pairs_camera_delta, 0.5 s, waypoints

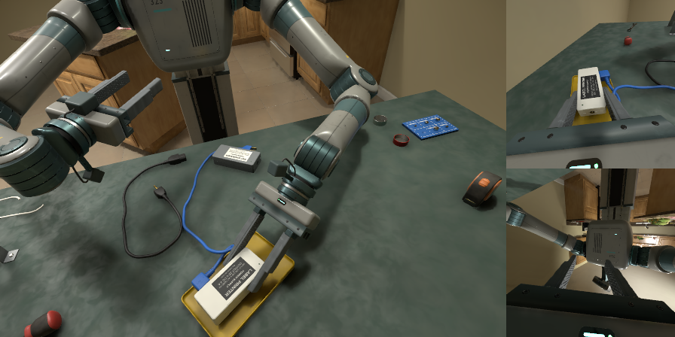R -236 -180 557, 33 -68 65, -94 -26 20, 70. L -20 195 502, -55 83 -5, -71 -43 56, 58. Camera 516, -9 -73 -68

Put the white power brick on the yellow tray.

R: position x=+1 y=+1 z=+0 rotation rx=-1.1 ry=-0.1 rz=-0.2 | L: position x=+2 y=+7 z=+6 rotation rx=-0.4 ry=-0.2 rz=+0.0 grip=-10
